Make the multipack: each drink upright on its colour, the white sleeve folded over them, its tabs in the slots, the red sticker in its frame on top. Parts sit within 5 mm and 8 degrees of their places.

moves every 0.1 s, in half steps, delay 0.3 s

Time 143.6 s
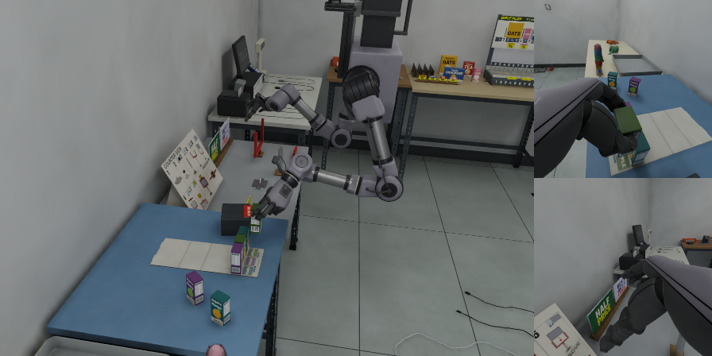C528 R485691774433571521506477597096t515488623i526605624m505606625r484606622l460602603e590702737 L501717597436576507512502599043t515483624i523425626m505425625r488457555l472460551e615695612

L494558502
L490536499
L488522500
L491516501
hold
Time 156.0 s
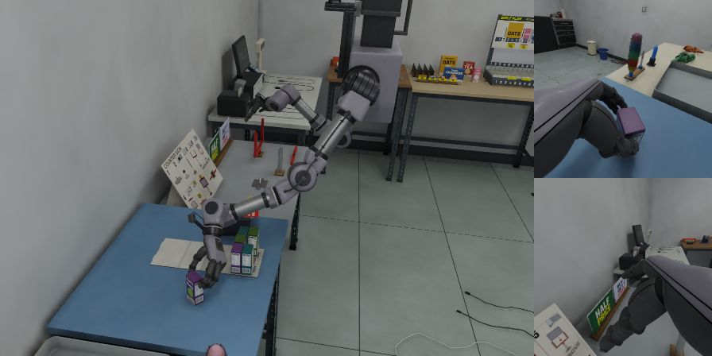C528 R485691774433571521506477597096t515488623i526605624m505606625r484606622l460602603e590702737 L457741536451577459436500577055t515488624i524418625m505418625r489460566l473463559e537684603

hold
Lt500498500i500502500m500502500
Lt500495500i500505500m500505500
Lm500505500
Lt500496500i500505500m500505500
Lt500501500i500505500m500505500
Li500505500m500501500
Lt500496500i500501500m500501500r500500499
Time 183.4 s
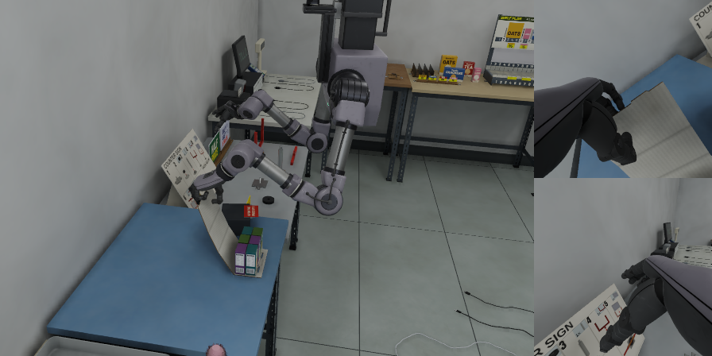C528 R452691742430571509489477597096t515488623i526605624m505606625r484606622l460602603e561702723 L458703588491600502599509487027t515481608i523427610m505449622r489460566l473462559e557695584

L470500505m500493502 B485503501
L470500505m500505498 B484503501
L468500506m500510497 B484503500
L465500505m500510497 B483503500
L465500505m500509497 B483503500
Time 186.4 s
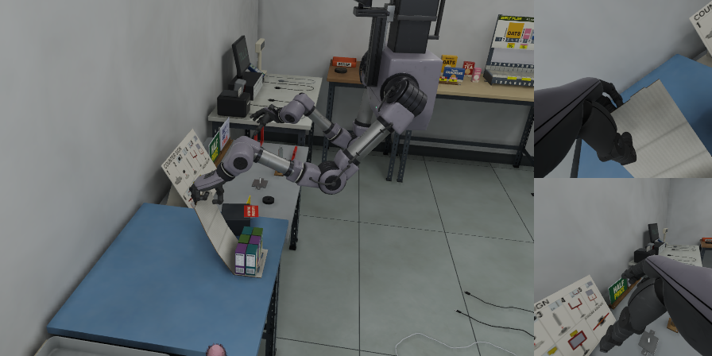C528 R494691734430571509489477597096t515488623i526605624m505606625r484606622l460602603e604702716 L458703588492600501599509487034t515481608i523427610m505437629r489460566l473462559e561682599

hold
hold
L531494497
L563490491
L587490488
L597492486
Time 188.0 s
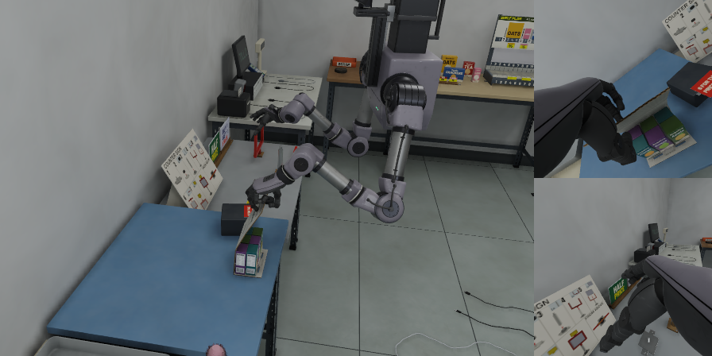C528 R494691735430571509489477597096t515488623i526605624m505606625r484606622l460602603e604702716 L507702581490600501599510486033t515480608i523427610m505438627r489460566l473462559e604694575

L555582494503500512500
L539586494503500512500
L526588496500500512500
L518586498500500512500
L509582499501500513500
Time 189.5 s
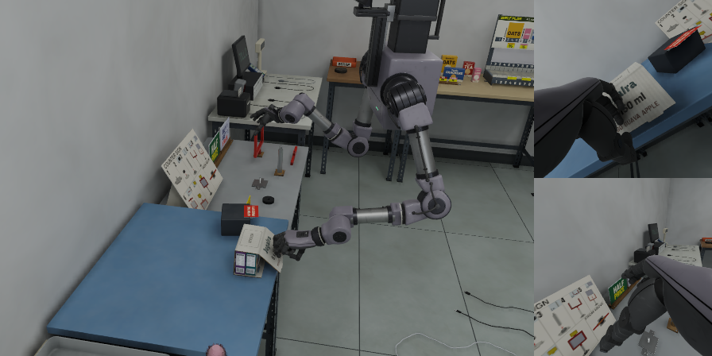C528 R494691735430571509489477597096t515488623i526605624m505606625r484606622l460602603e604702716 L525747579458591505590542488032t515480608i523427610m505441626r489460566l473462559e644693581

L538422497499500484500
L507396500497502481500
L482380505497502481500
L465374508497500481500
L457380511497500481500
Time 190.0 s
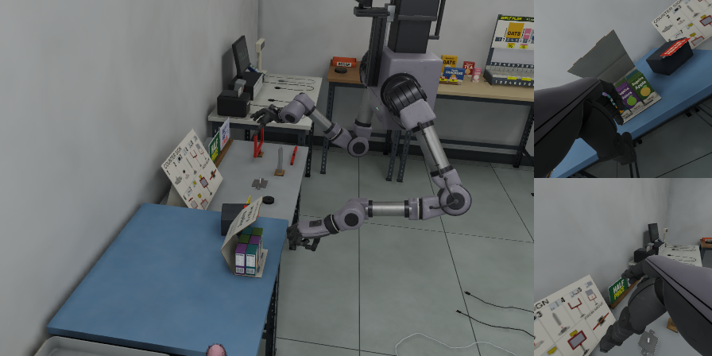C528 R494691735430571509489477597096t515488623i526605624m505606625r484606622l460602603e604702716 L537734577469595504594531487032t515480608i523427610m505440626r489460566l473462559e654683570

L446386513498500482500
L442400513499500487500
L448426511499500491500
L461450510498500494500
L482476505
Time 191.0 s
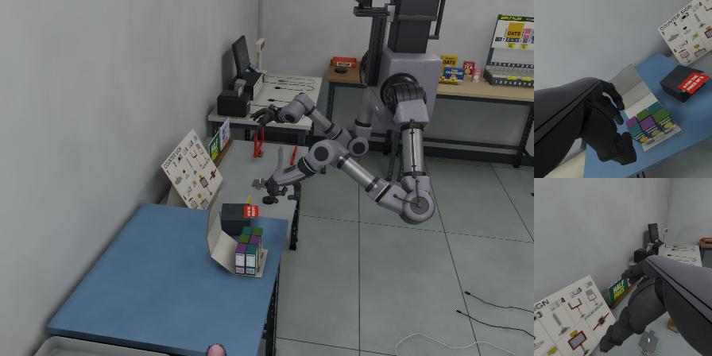C528 R494691735430571509489477597096t515488623i526605624m505606625r484606622l460602603e604702716 L520693581489599501599511487032t515480608i523427610m505440626r489460566l473462559e620681553

hold
L499502503
hold
hold
hold
hold
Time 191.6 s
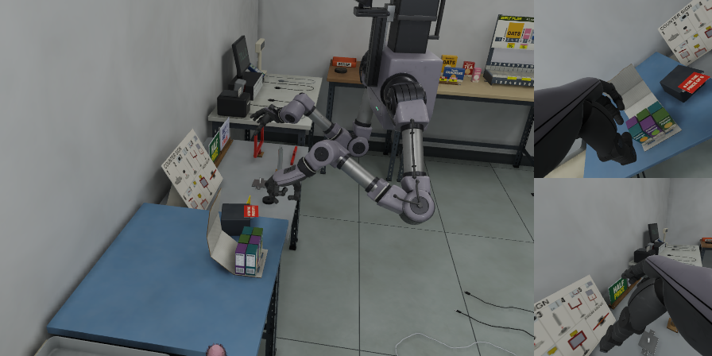C528 R494691735430571509489477597096t515488623i526605624m505606625r484606622l460602603e604702716 L520693581489599501598511487032t515480608i523427610m505440626r489460566l473462559e620682554

Lt500502504i500496505m500497501
Lt500510511i501486513m500485502
Lt500522515i502475515m500469502
Lt500526511i502476509m500465500
Lt500522503i502483501m500469497
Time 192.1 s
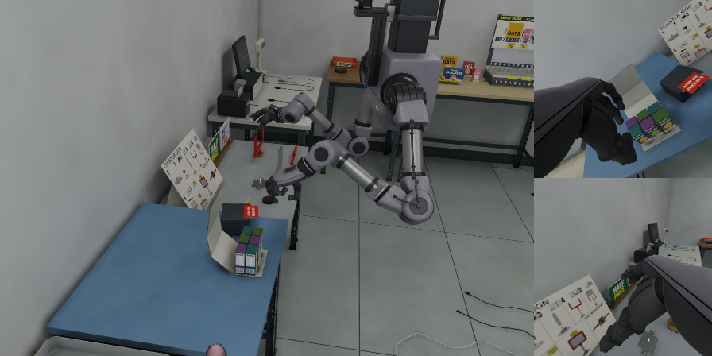C528 R494691735430571509489477597096t515488623i526605624m505606625r484606622l460602603e604702716 L520694582489599501598511487035t515481611i523424613m505438627r489460566l473462559e620683555

Lt500511499
Lt500505499m500491498
hold
hold
L469498503
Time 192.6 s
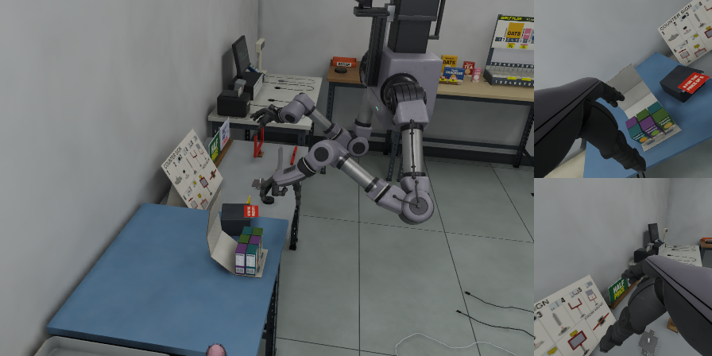C528 R494691735430571509489477597096t515488623i526605624m505606625r484606622l460602603e604702716 L520694582489599501598511487096t515511623i526395624m505396626r489460566l473462559e620683555

L435498506
L403496514
L389496516
L381494518
L375494520
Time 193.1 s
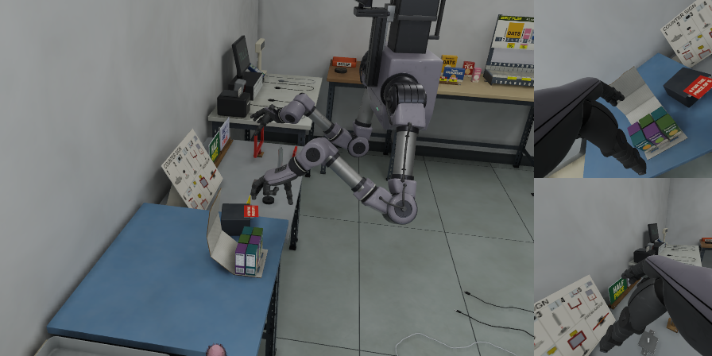C528 R494691735430571509489477597096t515488623i526605624m505606625r484606622l460602603e604702716 L510693582489599502599511487096t515512623i526394624m505394626r489460566l473462559e611690564

L374494518
L378496516
L378496516498500501500
L376496514
L379504515
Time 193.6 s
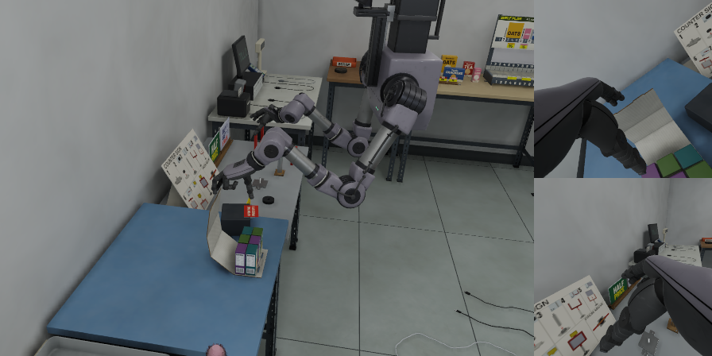C528 R494691735430571509489477597096t515488623i526605624m505606625r484606622l460602603e604702716 L478692587490599502599510486096t515512623i526394624m505394626r489460566l473462559e576691592

L385518513
L417554510499498498500
L448590504498498497500
L478606499497498495500
L496604498498498497500
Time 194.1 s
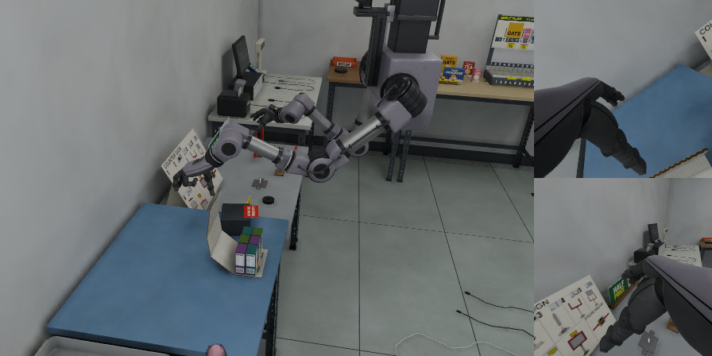C528 R494691735430571509489477597096t515488623i526605624m505606625r484606622l460602603e604702716 L446694592491600502599509486096t515512623i526394624m505394626r489460566l473462559e551673602

L523580492498500497500
L553558490500500496500
L575526488500498496500
L590504486498498494500
L596494484499500491500
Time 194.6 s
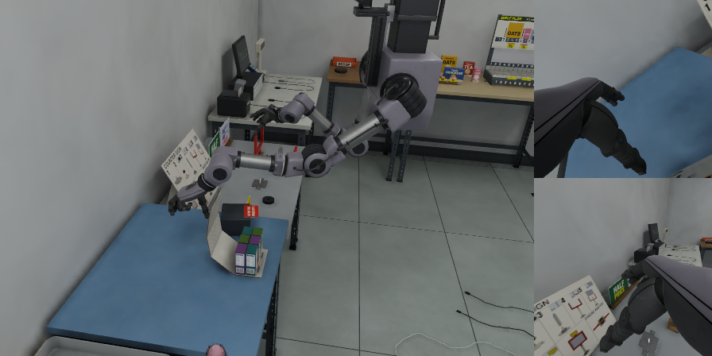C528 R494691735430571509489477597096t515488623i526605624m505606625r484606622l460602603e604702716 L445718592496600500599504486096t515512623i526394624m505394626r489460566l473462559e548669604

L597496486499500491500
L595508485500500493500
L591522487500500493500
L591538487500500493500
L582546488
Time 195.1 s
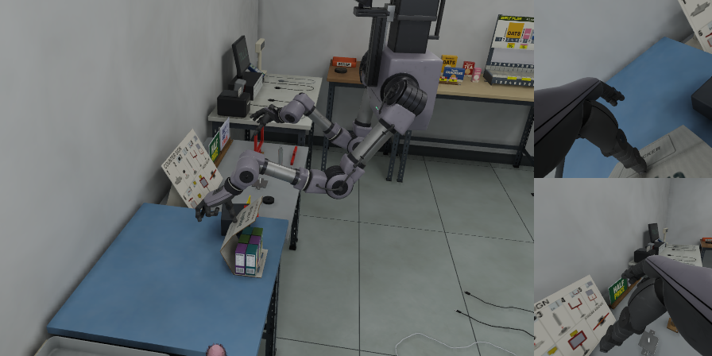C528 R494691735430571509489477597096t515488623i526605624m505606625r484606622l460602603e604702716 L470719589502600499599498487096t515512623i526394624m505394626r489460566l473462559e567687601

L569550489
L557550493501500502500
L540550496501500509500
L528548496502502518500
L517540497505502530500
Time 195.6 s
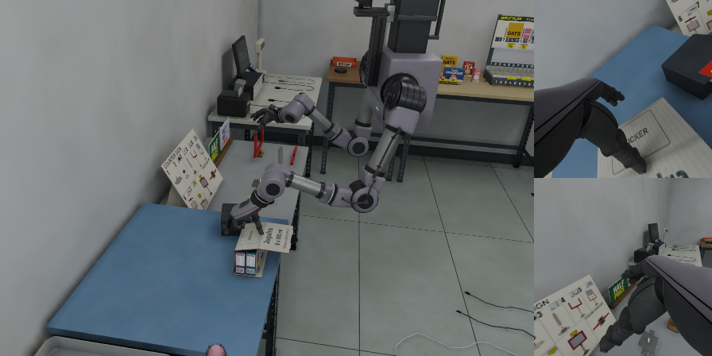C528 R494691735430571509489477597096t515488623i526605624m505606625r484606622l460602603e604702716 L492730585505600499599495487096t515512623i526394624m505394626r489460566l473462559e589697595

L511534498506500536500
L507528500505500535500t500494502
L503518501504500528500t500492503
L498510501t501491503
Lt501491503i500502501
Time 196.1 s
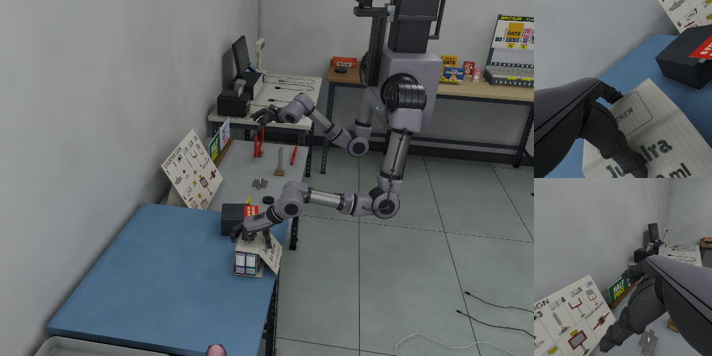C528 R494691734430571509489477597096t515488623i526605624m505606625r484606622l460602603e604702716 L497740585483599502598517486096t515518621i526394624m505394626r489460566l473462559e606700592

Lt501491503
Lt501491503i500503501
Lt501491503
Li500504502
L498504501
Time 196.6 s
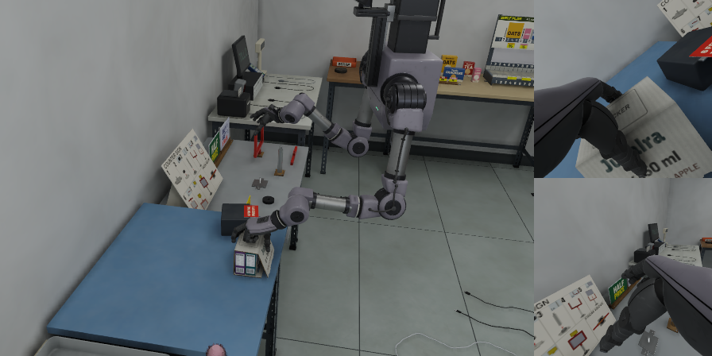C528 R494691735430571509489477597096t515488623i526605624m505606625r484606622l460602603e604702716 L496741585475597503596526486096t515514622i526392624m505394626r489460566l473462559e611701591

Lt501493502
L498502501500500500500t501496501i500503501m500503500
L498500501500500496500t500498501i500502501m500505500
L497498502498500489500t500499501
L495496503499500487500t500498501i500501501m500505500
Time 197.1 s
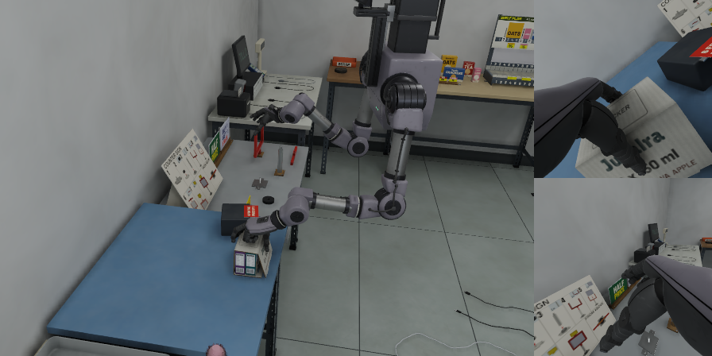C528 R494691735430571509489477597096t515488623i526605624m505606625r484606622l460602603e604702716 L496741585474597503596526486096t515512623i526393624m505394626r489460566l473462559e611701591

L494496502500500488500m500505500
L496496500499500491500
Lm500505500
Lm500505500
Lt501491503i500503501m500501500
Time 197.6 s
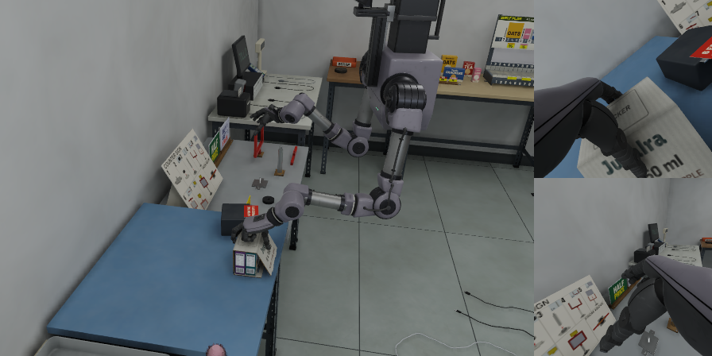C528 R494691735430571509489477597096t515488623i526605624m505606625r484606622l460602603e604702716 L496740585483599503598517486096t514517621i526392624m505402625r489460566l473462559e607700592

Lt501487504i500505502m500502500r500500497l500500498
Lt501486504m500503500
Lt500489503i500505502m500504500r500500497l500500497
Lr500500497
hold
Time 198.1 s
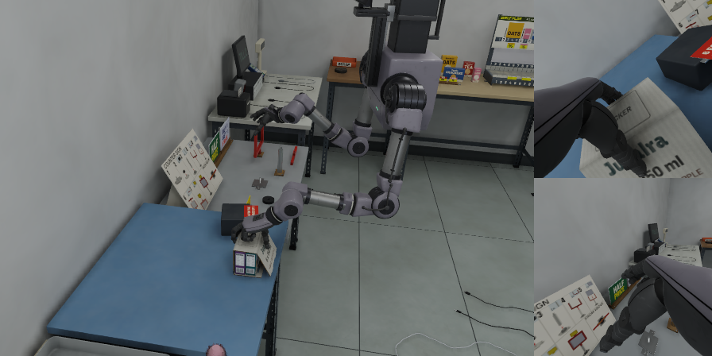C528 R494691735430571509489477597096t515488623i526605624m505606625r484606622l460602603e604702716 L496740585484599502598516486096t515513623i526395624m505403625r489460565l473462558e606700592

Lt500490503i500505502m500504500r500500497l500500498
hold
Lm500504500r500499497l500500498
L500502500499500498500t500488503i500505502m500505500l500499498
L500500500m500506500r500499498l500499498
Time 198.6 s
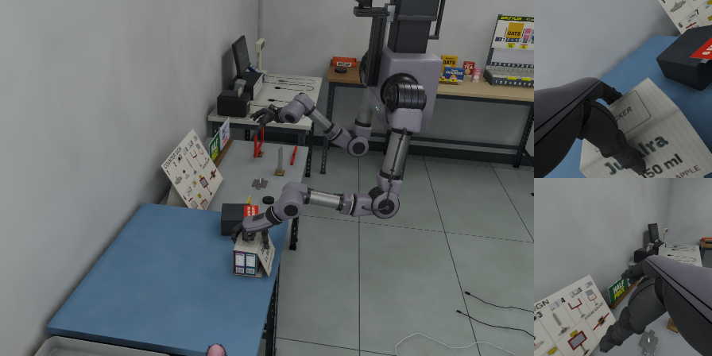C528 R494691735430571509489477597096t515488623i526605624m505606625r484606622l460602603e604702716 L495739585484599502598516486096t514512623i526396625m505405625r489460560l473462555e606700592

L501500502501500497500t500487503i500508502m500508500r500499498l500499498
hold
Lt500487503i500506502r500499499l500499499
hold
Li501503501m500504500r500499499l500499499
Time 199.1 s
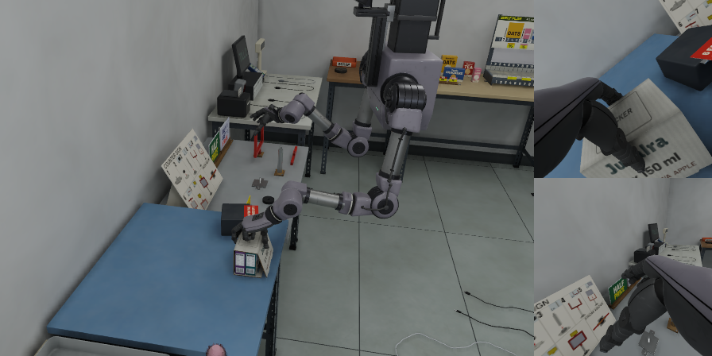C528 R494691735430571509489477597096t515488623i526605624m505606625r484606622l460602603e604702716 L495739585486599502598514486092t514510624i526399626m505407626r488458557l473461552e605700593

hold
hold
L500502500
L498502501t500487503i500505502m500507500
Lt500486503i500506502
L500502500i500505502
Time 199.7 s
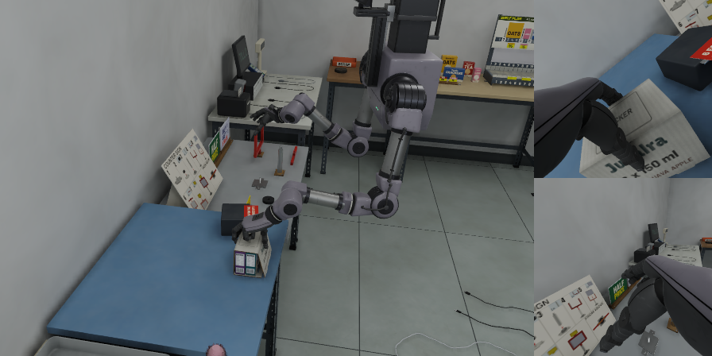C528 R494691735430571509489477597096t515488623i526605624m505606625r484606622l460602603e604702716 L496739585486599502598514487090t514508624i525399626m505407626r488457556l472460551e605700593

Li501505501
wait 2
Lt500486502i501505501m500509499
Lt500485503i501505502
L500502500t500483503i501507501m500512499
Li501507501
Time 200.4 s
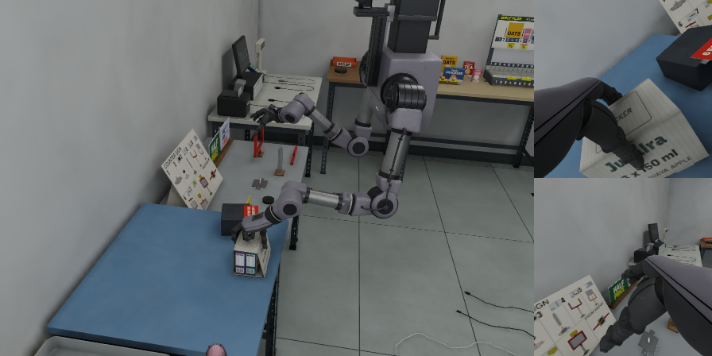C528 R494691735430571509489477597096t515488623i526605624m505606625r484606622l460602603e604702716 L495739585486599502598514487089t514507624i525401626m505407626r488457555l472460551e605700593

Li501507501
Li501504501
Li501504501
Li501504501
Li501505501
Li501505501
Lt500482502i501506501m499512499
Lt500481502i501506501m499513499
Li501506501
Li501505501
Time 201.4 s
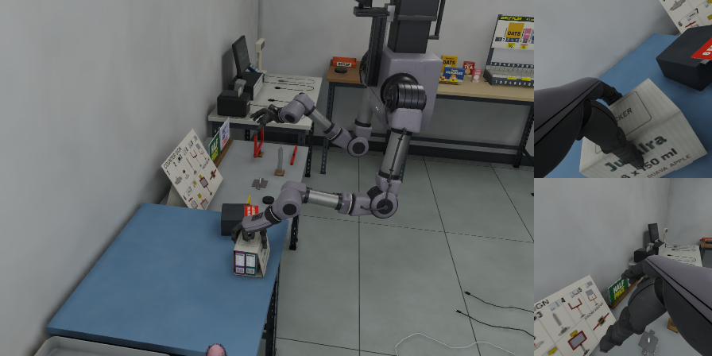C528 R494691735430571509489477597096t515488623i526605624m505606625r484606622l460602603e604702716 L495739585486599502598514486087t514507625i525403626m505407626r488457555l472460551e605700593

Li501504501
Lt500481503i501504501m499513500
Li501505501m499513500
Li501505501m499513500
Li502505501m499512499
Lt500482502i502504501m499513499
Li502504501m499513499
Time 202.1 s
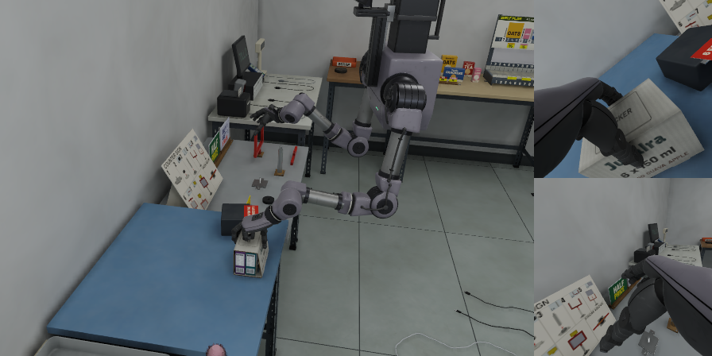C528 R494691735430571509489477597096t515488623i526605624m505606625r484606622l460602603e604702716 L495739585486599502598514486085t514506625i525403626m505408626r488457555l472460551e605700593

Li502505501m499513499
Li502505501m499512499
Li502505501m499512499
Li502505501m499512499
Li502504501m499512499
Li502504501m499512499
Li502505501m499512499
Li502505501m499512499
Li502505501m499512499
Li502504501m499512499
Li502504501m499512499
Lt500487503i502503501m499509500
L503502501t500496501i501502500m500503500
L504502500t500500499i500501500m500499500
L504502500498500497500t500501500i500501500
L504498500497500492500i500499500
Lt500498501m500501500
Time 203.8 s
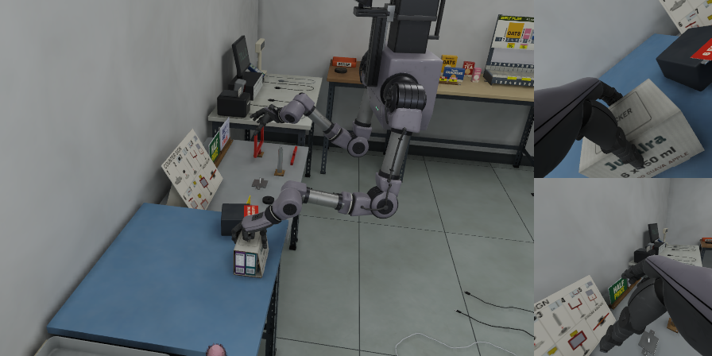C528 R494691735430571509489477597096t515488623i526605624m505606625r484606622l460602603e604702716 L495739585486599502598514486087t514507625i525402626m505407626r488457555l472460551e605700593

L500500500500500496500t500498500i500498500m500499500
Lt500499500i500497499m500493500r500501503l500501502
Lt501500500i500496499m500488499r500501505l501502505
Li500498499m500488499r500501505l501502507
Lt502498501i500497499m500495499r500501506
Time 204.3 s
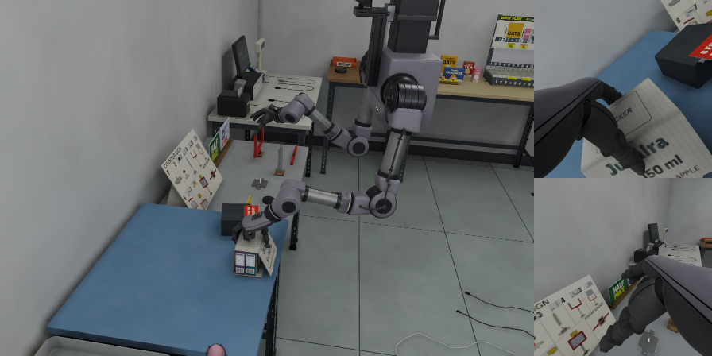C528 R494691735430571509489477597096t515488623i526605624m505606625r484606622l460602603e604702716 L496739585491600501599509486096t514512623i526397625m505404626r488457556l472460551e604700593

Lt502497501r500501505l500500504
Lt501492502i500499500m500503500r500501505
L498500501t501498501m500505500
L496500500m500506500
Lm500506500
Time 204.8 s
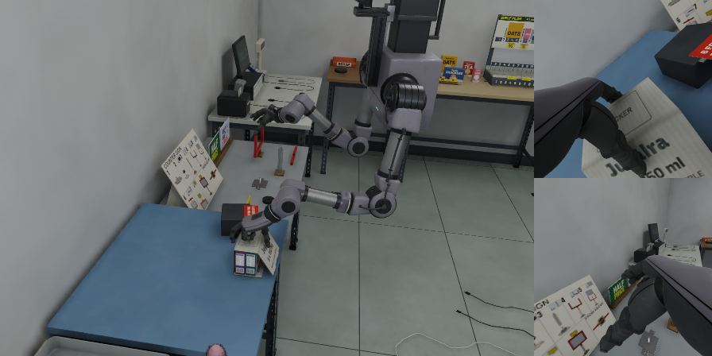C528 R494691735430571509489477597096t515488623i526605624m505606625r484606622l460602603e604702716 L496739585491600501599509486096t515513623i526393624m505393625r489459564l473462558e604700593

L498500501t500499500m500506500
Lm500506500
Lm500506500
Lt500491503i500505502m500501501
Lt501482505i499509503m500505501r500500498l500500499
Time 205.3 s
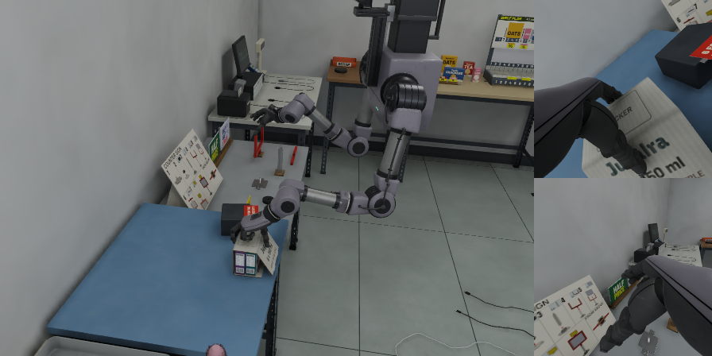C528 R494691735430571509489477597096t515488623i526605624m505606625r484606622l460602603e604702716 L496739585491600501599509486096t515513623i526393624m505402625r489460566l473462559e603700593

Lt501473505i499512503m500509500r500500497l500500497
Lt501473503i499513503m500512499
L500502500t501478502i499512502m500511499r500500497
Li500510502m500512499r500500497l500500498
Li500508502l500500498
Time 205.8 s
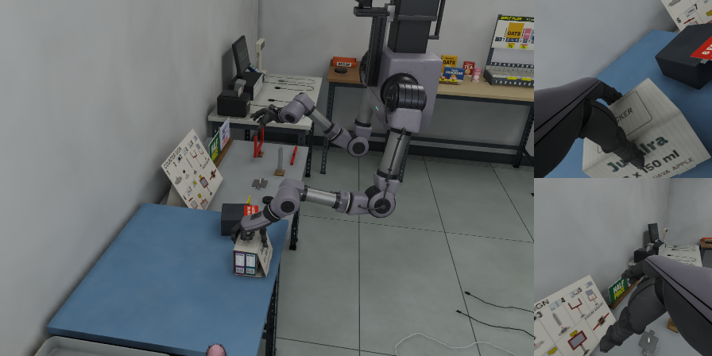C528 R494691735430571509489477597096t515488623i526605624m505606625r484606622l460602603e604702716 L495739585491600501599509486087t515504625i525399626m505405626r489460564l473462557e603700593

Li500507502r500500497l500500498
Li500508502l500499498
hold
Li500509502m500510500r500499497l500499498
L500504500500500504500
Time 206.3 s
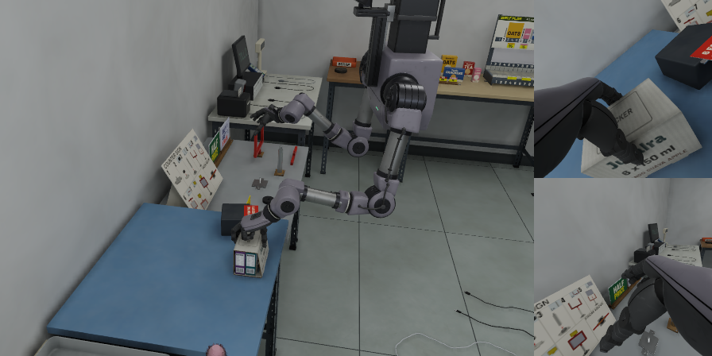C528 R494691735430571509489477597096t515488623i526605624m505606625r484606622l460602603e604702716 L495739585491600501599509486085t515503625i525401626m505407625r489460560l473462554e603700593

L500504500501500509500
Lt501480502i500508502m500509500r500499499l500499499
L500504500500500504500
hold
hold
hold
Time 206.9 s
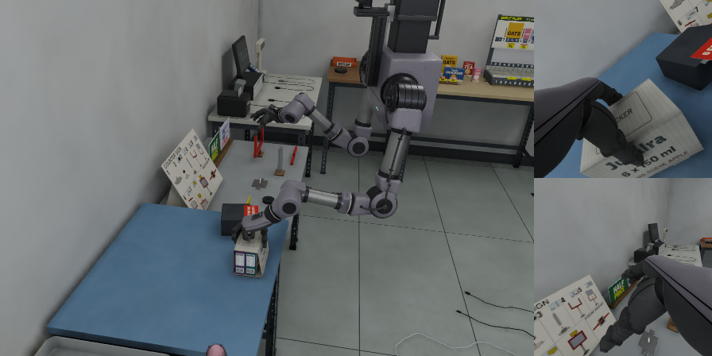C528 R494691735430571509489477597096t515488623i526605624m505606625r484606622l460602603e604702716 L495739585488599501598512486085t515504625i525401626m505407626r488458556l472461552e604700593

L502506499t500487502i500505501m500505500
Lt500498500i500501500m500501500
L504504500499500498500t500501500i500499500m500499500
L504502500500500496500
L504502500500500496500i500498500m500498500
L502502499t500497501m500499500
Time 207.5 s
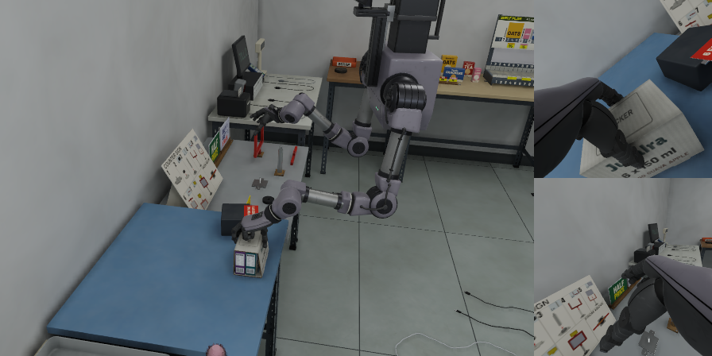C528 R494691735430571509489477597096t515488623i526605624m505606625r484606622l460602603e604702716 L495739585487599502598513487088t514507624i525401626m505408626r488458556l472460551e605700593

Lt500499500m500496500
Lt501501500i500499500m500491500r500501504l500501503
Li500497499m500487499r500501505l501502505
Lt501501500i500497499m500492499r500500506l501502506
Li500497499r500501505
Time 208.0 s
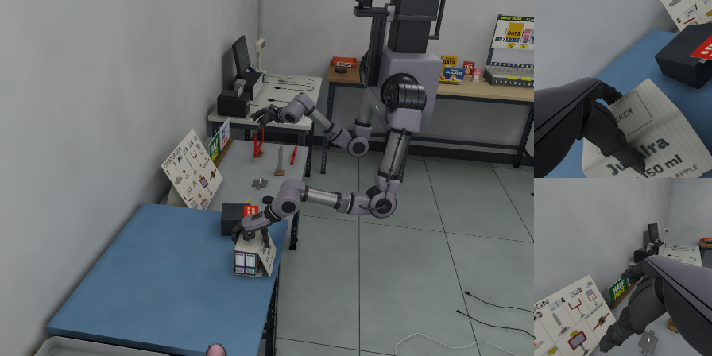C528 R494691735430571509489477597096t515488623i526605624m505606625r484606622l460602603e604702716 L496739585490600501599510487095t514511623i526398625m505403626r488458556l472460551e604700593

Li500502501m500501500r500501505l500500504
L498500501i499507501m500505500l500500502
L494500502i500502501
Li500498500m500505500
Lm500505500
